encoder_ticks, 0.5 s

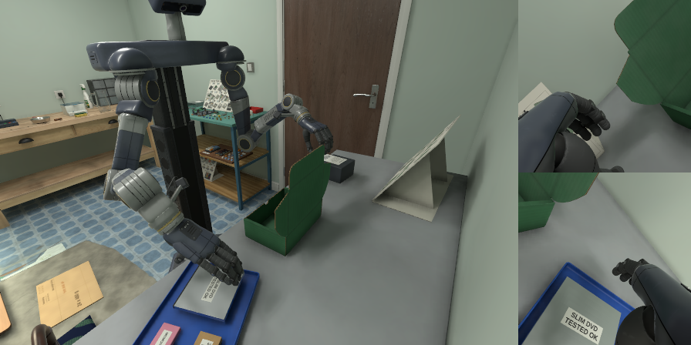R joints 61 36 -46 82 48 -77 -35, 524 -361 867, 0 0 -100, 92 39 0, 96, tips 15 -31 112, 21 124 112, 4 124 113, -12 125 109, -29 121 88. L joints 46 13 -34 116 34 -74 -25, 499 207 959, 32 -12 -94, -88 34 -35, 47, tips 15 -16 124, 21 -78 125, 4 -78 126, -12 -78 121, -27 -80 109. Torso joints 597. Base. Camera 883 -583 1305, -58 68 -44, 77 63 -5
2747,2460,1528,2986,2592,1174,1647,96,15,-31,112,21,124,112,4,124,113,-12,125,109,-29,121,88,2577,2195,1667,3364,2436,1205,1769,47,15,-16,124,21,-78,125,4,-78,126,-12,-78,121,-27,-80,109,597,0,0,2048

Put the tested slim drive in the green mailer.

2743,2414,1522,2929,2575,1244,1591,96,15,-31,112,21,124,112,4,124,113,-12,125,109,-29,121,88,2577,2195,1666,3364,2436,1205,1768,47,15,-16,124,21,-78,125,4,-78,126,-12,-79,121,-27,-80,109,597,0,0,2048
